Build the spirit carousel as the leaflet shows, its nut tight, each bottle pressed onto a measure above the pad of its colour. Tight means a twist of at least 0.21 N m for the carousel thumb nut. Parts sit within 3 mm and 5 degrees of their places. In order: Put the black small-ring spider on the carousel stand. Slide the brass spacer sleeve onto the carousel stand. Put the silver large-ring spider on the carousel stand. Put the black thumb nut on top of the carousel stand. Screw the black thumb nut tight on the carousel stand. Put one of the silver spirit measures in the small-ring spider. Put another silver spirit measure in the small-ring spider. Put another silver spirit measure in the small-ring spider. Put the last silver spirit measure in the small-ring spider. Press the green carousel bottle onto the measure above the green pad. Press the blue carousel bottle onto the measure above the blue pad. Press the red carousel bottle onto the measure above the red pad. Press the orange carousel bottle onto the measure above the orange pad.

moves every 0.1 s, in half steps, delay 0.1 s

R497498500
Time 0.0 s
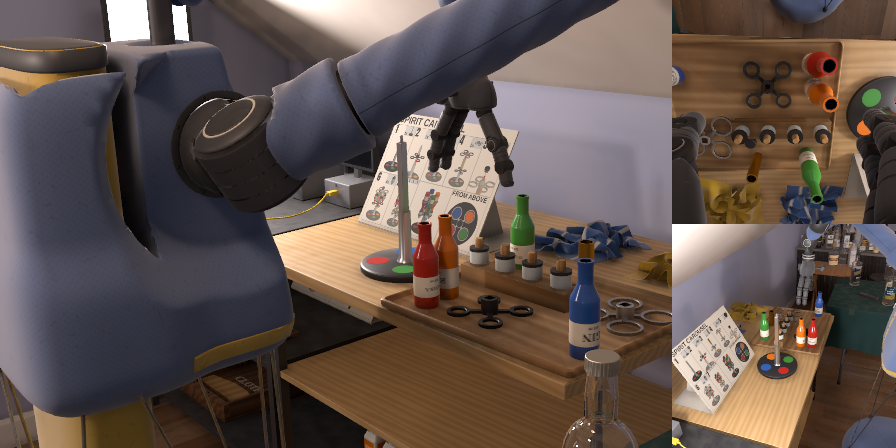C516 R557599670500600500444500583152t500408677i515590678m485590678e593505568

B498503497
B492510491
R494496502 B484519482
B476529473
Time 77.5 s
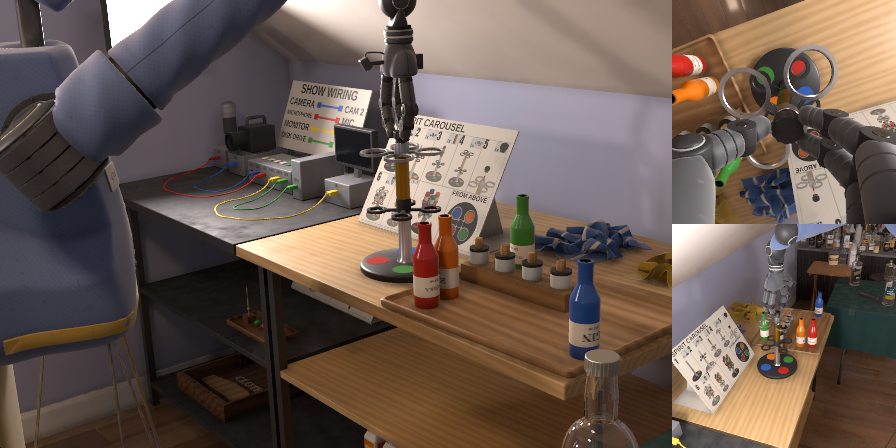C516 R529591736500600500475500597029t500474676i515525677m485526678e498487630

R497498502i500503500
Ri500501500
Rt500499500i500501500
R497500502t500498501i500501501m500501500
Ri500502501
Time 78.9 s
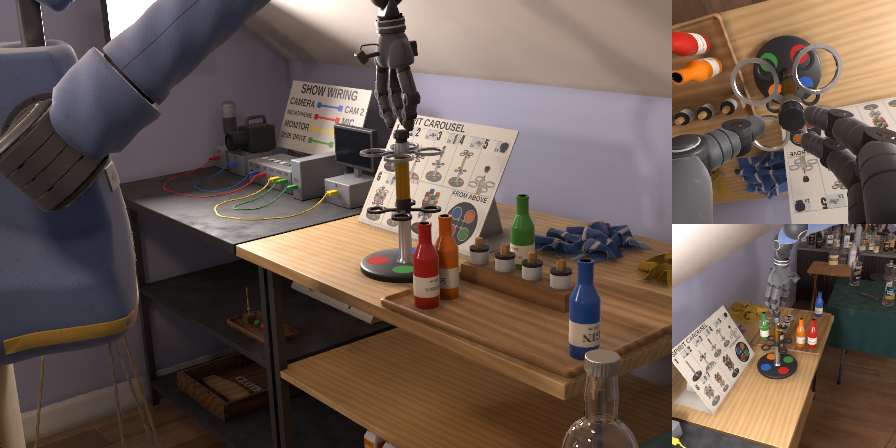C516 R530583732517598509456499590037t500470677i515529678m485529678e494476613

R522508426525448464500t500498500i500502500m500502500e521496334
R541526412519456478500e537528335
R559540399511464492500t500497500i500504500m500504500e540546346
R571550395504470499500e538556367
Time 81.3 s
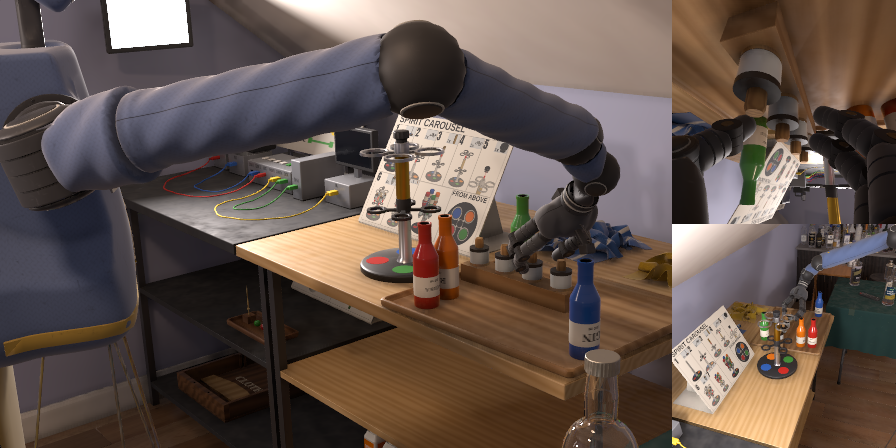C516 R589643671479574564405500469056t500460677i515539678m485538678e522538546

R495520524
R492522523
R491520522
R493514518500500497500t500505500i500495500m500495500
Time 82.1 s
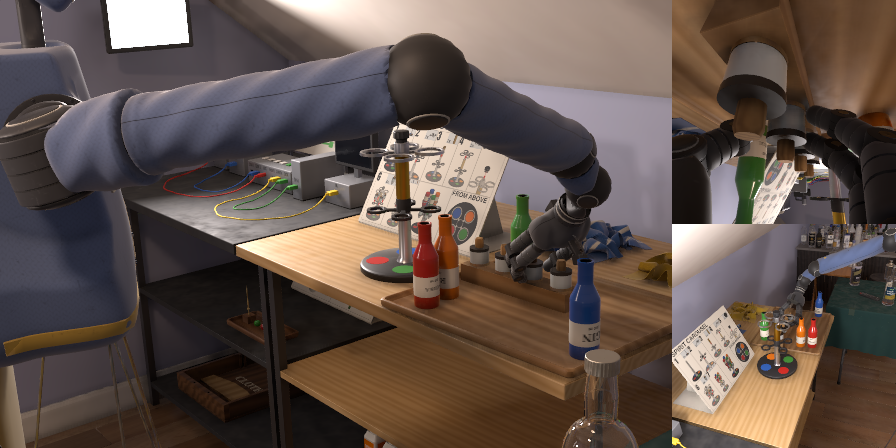C516 R588649678480574564405501469036t500471677i515529678m485528678e524542550

Rt500511497i500492498m500491498
Rt500512496i500490497m500489497
R498488501t500511496
R498474501t500511497i500490498m500489497
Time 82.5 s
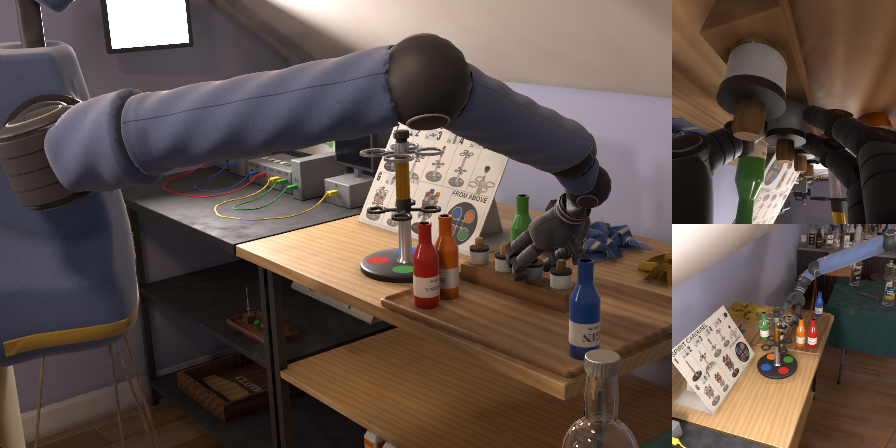C516 R588649678480574564405501469032t500473676i515527678m485528678e524542550

R498458501
R497448502i500491498e496476501
R497446502500500500500t500510497m500490498e495472504
R497456502i500492498m500491498
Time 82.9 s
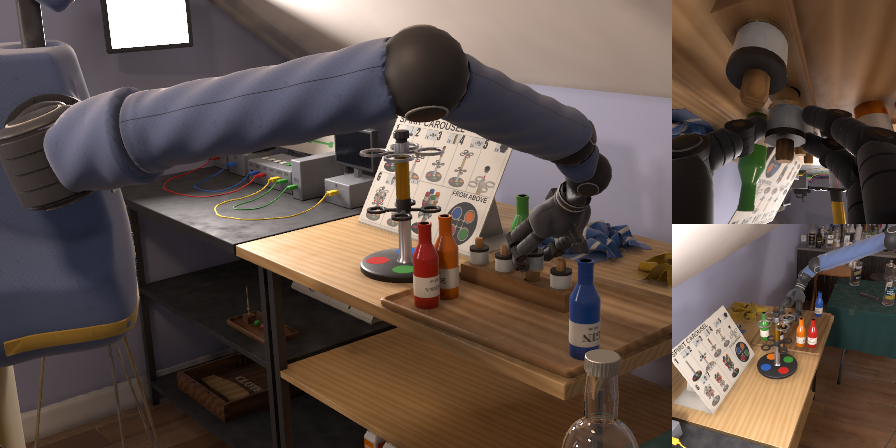C516 R588641678480574564405501470032t500472676i515527678m485527678e523536549

R498474501t500509497i500493498
Rm500492498
Rt500508498i500494498
hold
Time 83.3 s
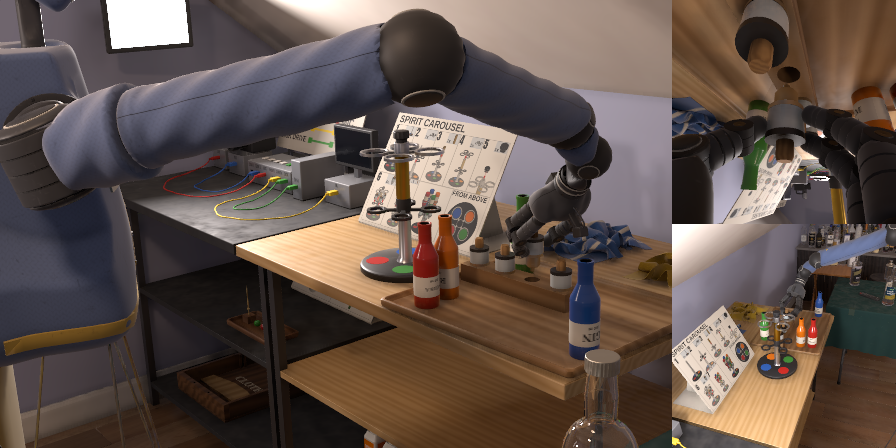C516 R588637678480574564405500470032t500472676i515527678m485527678e522534549

Rm500493498
Rt500508498
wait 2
R495476506500498500500
R493452518500492500500
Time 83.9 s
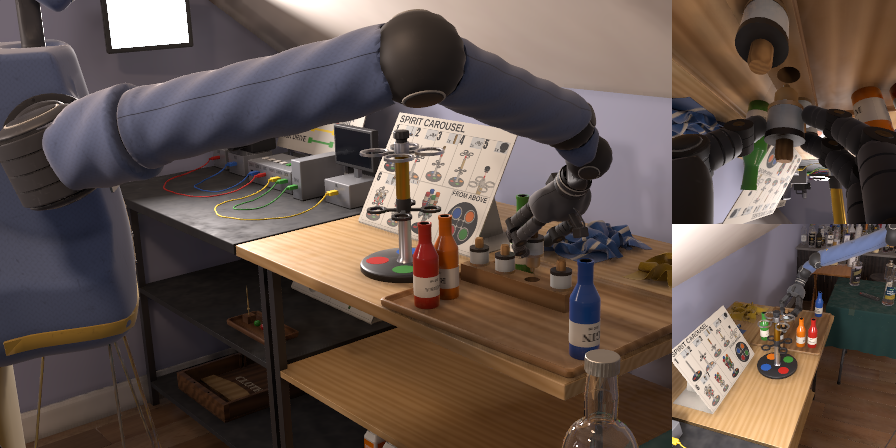C516 R588637678480574564405500469033t500472676i515527678m485527678e522534549

R484430545499482498500
R473424570499472498500
R458428594499468498500
R447440607497470500500
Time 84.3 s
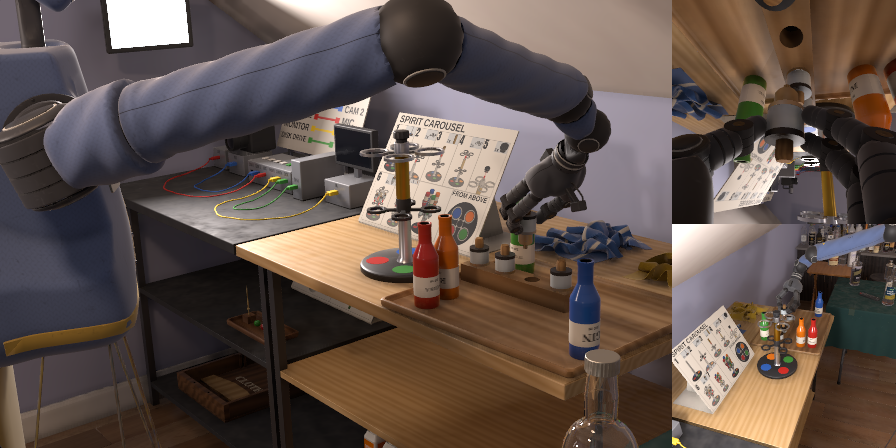C516 R584623688471575560410501456033t500472676i515527678m485527678e523525562

R438452614497472500500
R431464614499474498500
R425472611499474498500
R420476607499474498500
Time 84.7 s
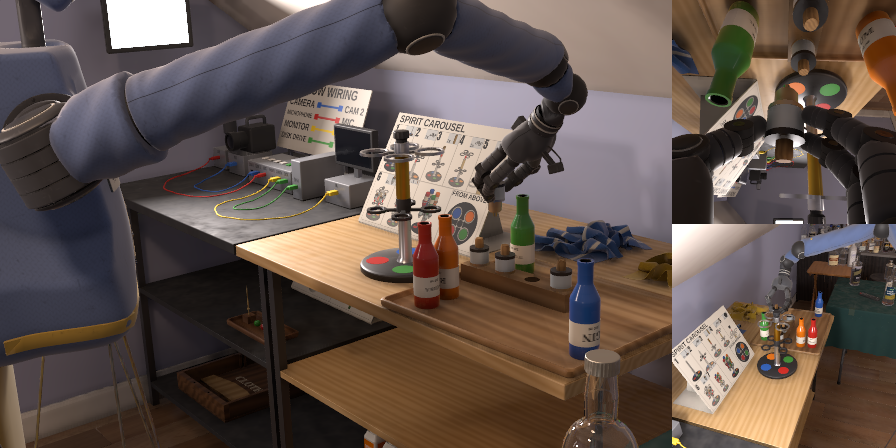C516 R571615711461576552421501439033t500472676i515527678m485527678e523519584

R416482598499478498500e492484593
R415492581499484498500
R420504557500490500500
R430516537
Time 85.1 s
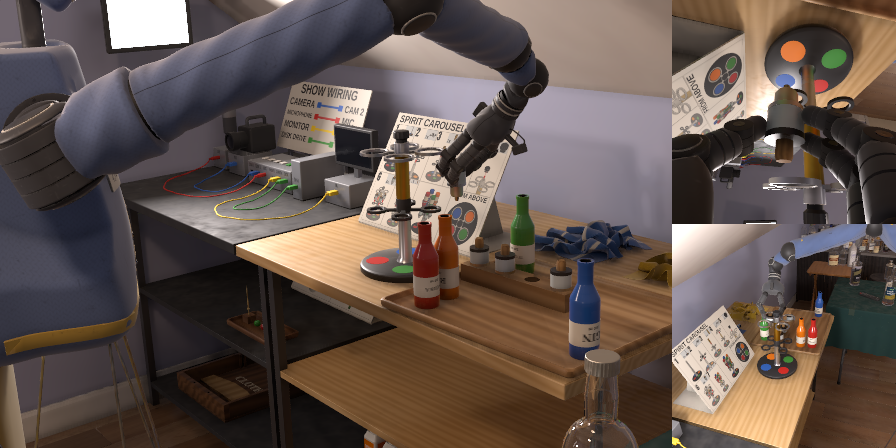C516 R554613729454577545431501428033t500472676i515527678m485527678e521516598

R454528522
R474536512
R488524507
R495508504
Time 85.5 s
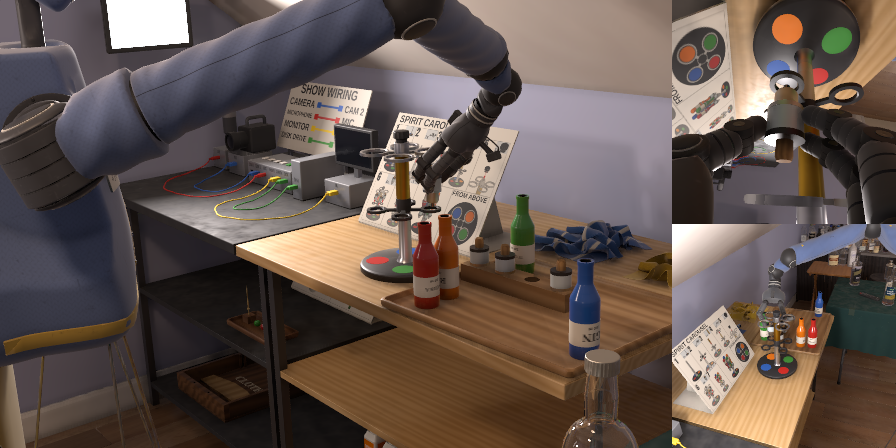C516 R545619733454577544431501427033t500472676i515527678m485527678e523519598

hold
hold
hold
hold
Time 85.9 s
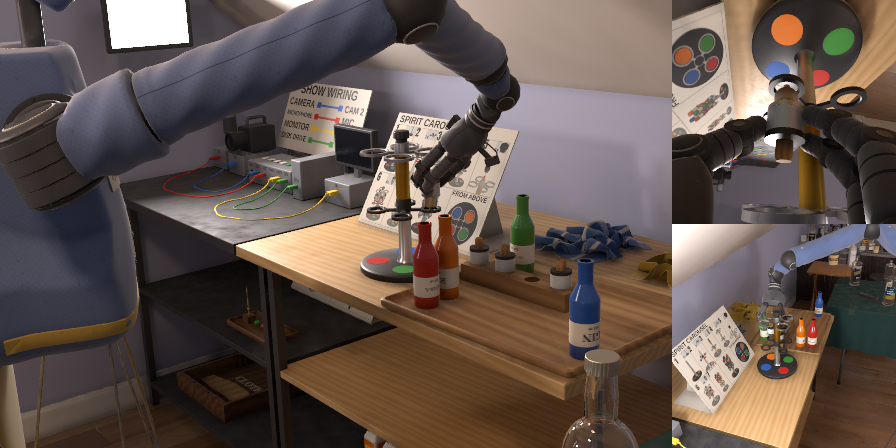C516 R545619734454577545431501427033t500472676i515527678m485527678e523519598

hold
R497498500
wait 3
R498506504499500498500
R496514505498500497500
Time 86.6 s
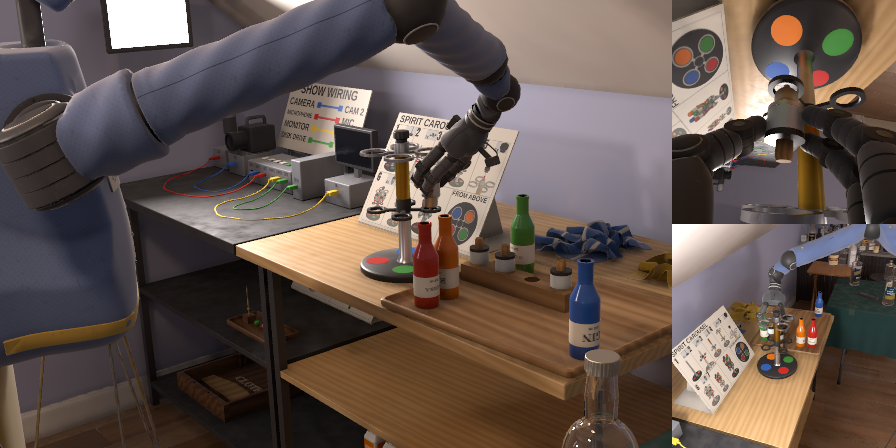C516 R545620733454577545431501427033t500472676i515527678m485527678e523519598

R495520504
R497522502
R498524501
R498520501
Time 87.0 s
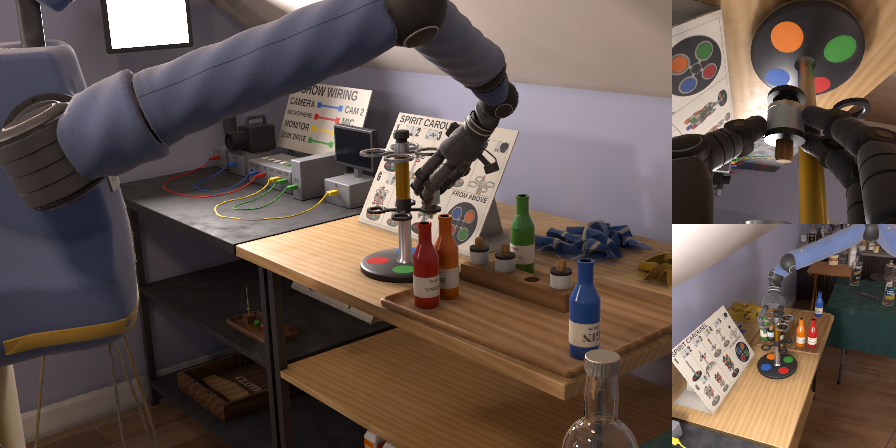C516 R545625734455577544431501427033t500472676i515527678m485527678e523521600

hold
hold
R497498500
hold
Rt500506499i500496499m500495499
